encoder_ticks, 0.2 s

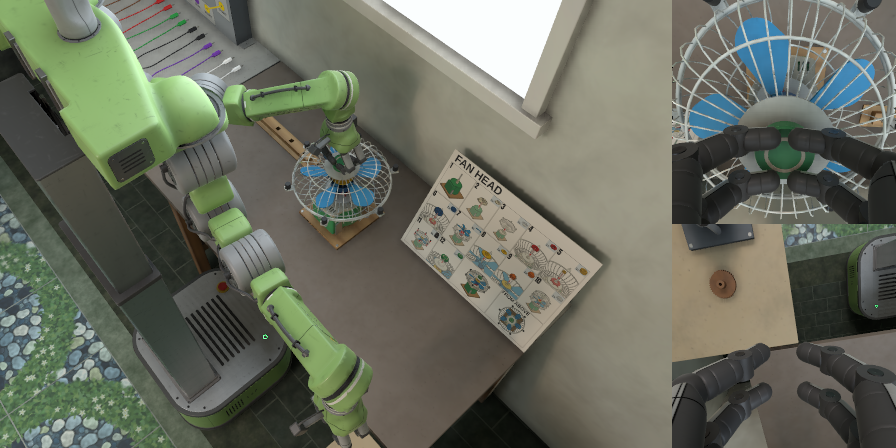R joints 98 2 88 25 114 155 -66, 13 -661 268, 0 0 -100, 13 99 0, 20, tips 19 -18 146, 18 18 147, -18 19 147, -18 -18 147. L joints -49 15 67 28 51 -139 13, 431 -194 228, 6 -1 -100, -3 100 -1, 4, tips 18 10 129, 18 -10 130, -18 -10 130, -18 11 130. Torso joints 785. Base. Camera -165 -854 1350, 35 40 -84, 75 -66 0
3164,2075,3051,2335,3345,3811,1293,20,19,-18,146,18,18,147,-18,19,147,-18,-18,147,1490,2223,2813,2371,2624,469,2193,4,18,10,129,18,-10,130,-18,-10,130,-18,11,130,785,0,0,2048

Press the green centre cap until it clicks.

3162,2077,3052,2332,3343,3812,1293,20,19,-18,146,18,18,147,-18,18,146,-18,-18,146,1488,2225,2806,2368,2617,473,2191,9,19,13,134,18,-12,134,-18,-11,132,-18,13,132,784,0,0,2048
